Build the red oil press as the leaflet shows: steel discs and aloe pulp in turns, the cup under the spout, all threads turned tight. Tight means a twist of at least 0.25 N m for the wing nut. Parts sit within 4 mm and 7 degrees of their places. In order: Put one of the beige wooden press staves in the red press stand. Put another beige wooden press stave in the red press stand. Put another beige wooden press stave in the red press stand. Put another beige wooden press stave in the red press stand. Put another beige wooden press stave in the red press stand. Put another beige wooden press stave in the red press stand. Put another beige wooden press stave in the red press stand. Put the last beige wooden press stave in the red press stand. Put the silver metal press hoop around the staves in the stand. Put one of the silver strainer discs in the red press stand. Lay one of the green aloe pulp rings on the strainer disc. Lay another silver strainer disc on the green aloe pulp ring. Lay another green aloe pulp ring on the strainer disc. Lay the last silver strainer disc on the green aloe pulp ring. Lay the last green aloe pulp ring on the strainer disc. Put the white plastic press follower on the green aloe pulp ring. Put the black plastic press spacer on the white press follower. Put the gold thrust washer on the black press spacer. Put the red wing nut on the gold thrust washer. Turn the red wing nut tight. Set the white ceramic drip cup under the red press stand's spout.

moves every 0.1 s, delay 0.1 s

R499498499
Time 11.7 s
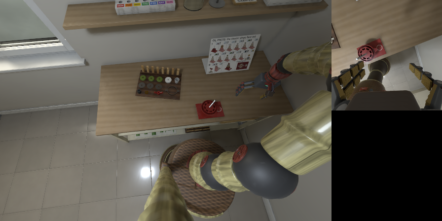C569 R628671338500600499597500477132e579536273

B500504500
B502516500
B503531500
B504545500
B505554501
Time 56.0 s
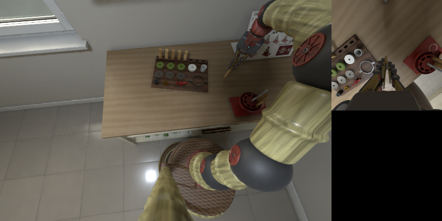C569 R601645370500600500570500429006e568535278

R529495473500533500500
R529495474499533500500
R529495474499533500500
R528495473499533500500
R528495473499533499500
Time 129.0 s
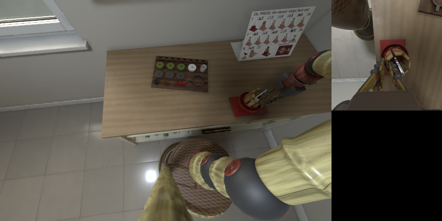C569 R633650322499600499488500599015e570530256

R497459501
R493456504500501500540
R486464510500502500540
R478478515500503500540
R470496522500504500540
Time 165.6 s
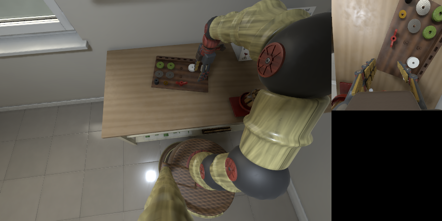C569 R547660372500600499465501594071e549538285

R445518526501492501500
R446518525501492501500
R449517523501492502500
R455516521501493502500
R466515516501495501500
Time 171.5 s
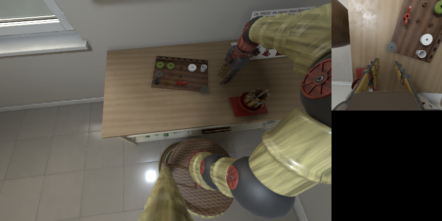C569 R588646352499600500479500598047e561529263

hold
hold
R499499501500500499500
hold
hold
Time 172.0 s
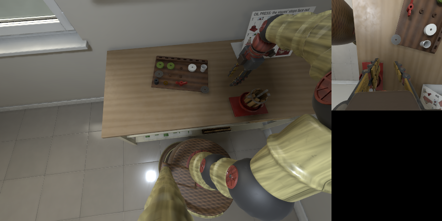C569 R593643350499600499482501598047e561529262

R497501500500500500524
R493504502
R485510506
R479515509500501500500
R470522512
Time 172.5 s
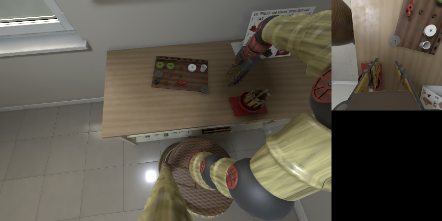C569 R589647352500600499482501598047e560530265

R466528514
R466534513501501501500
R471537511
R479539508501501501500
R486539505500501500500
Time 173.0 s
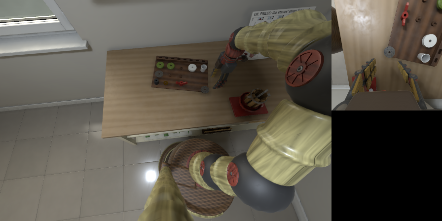C569 R575661358500600499483501599071e559534273

R493536502
R497531500
R500521499
R500512498
R501504499
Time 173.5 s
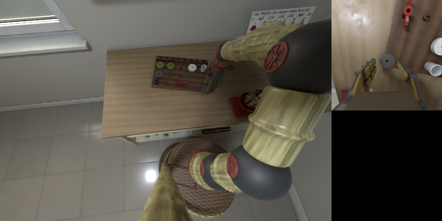C569 R570680360500600499484501599071e559540284

hold
hold
hold
R500501499
R500504499501500500500
R501510499
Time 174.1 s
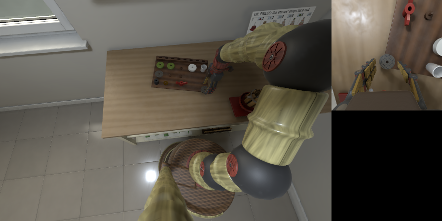C569 R570681360500600499484501599071e559541285

R501513499501500500500
R501512499501500500500
R501507500
hold
hold
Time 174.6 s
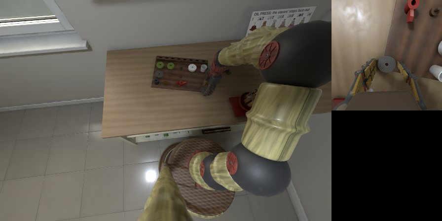C569 R570687360500600500484500599071e560543288

R500498498501500500476
hold
hold
R501499499
hold
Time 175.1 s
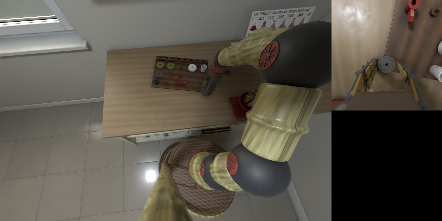C569 R570687360500600501484499599065e560543287

hold
hold
hold
hold
R501500498499500500490
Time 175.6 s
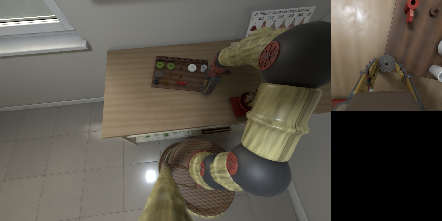C569 R570687360500600501484499599054e560543287

hold
hold
hold
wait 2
R501495499
R501488498
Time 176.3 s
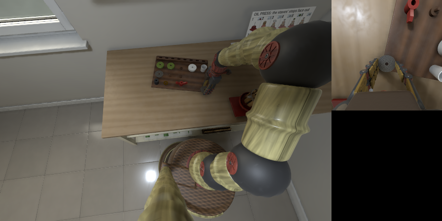C569 R570687360500600501484499599054e560543288

R502476499
R505466497
R514456493500501500500
R524451488500502500500
R535452483500502500500
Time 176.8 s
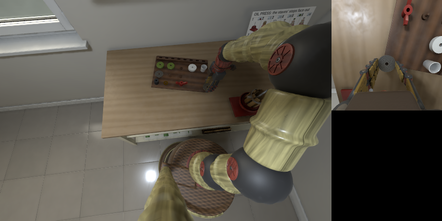C569 R574672358500600501485499599054e560536276

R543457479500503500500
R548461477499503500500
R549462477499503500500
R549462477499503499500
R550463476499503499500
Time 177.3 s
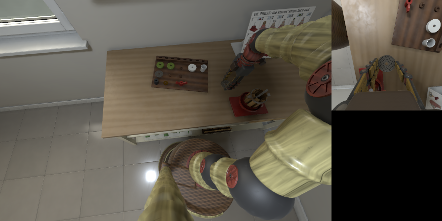C569 R596651348499600501490499599054e563530262

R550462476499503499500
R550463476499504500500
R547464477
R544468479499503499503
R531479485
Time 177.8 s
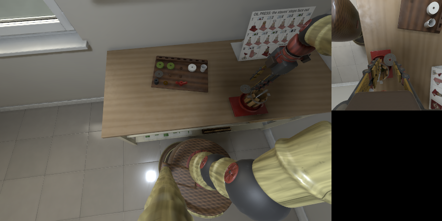C569 R620633337498600501495499600044e565528256

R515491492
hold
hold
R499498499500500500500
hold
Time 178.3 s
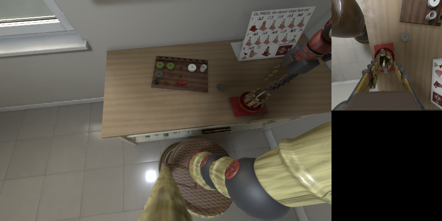C569 R626629334499600500497500600046e566528256

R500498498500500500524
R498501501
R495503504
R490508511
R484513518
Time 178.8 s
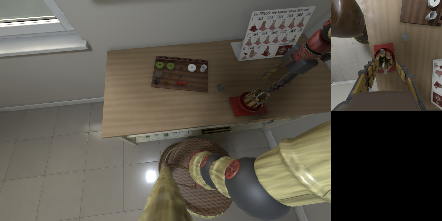C569 R625630335499600500497500600069e566528257

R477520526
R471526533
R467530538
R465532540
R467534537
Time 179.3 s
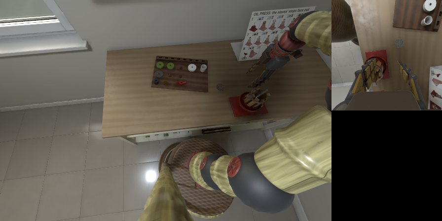C569 R612643352500600499496501600070e568532269

R470537533501501500500
R476540525
R483541518
R490541510501500501500
R495540505
